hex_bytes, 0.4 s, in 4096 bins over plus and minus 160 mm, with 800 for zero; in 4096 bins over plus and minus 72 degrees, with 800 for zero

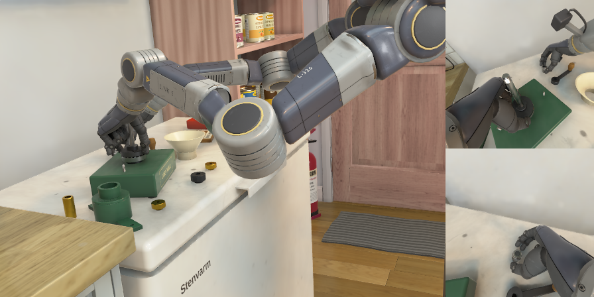R -303 331 1217, -26 89 -37, -82 0 58, 34, tips 15 22 125, 24 72 125, 7 71 125, -10 40 66, -21 39 59. L -224 273 1022, 14 93 35, 93 1 -38, 31, tips 15 -15 125, 15 -78 126, 6 -45 63, -10 -43 56, -22 -41 51. Base. Camera 1208, -2 27 96, 100 8 0

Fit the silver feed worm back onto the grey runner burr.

7FD7FC804800800800C8B80282D8008007C98008007BB8018008008008008008008008008008008008009C37F88C280F7F473B810800800800800800800800800800800800800
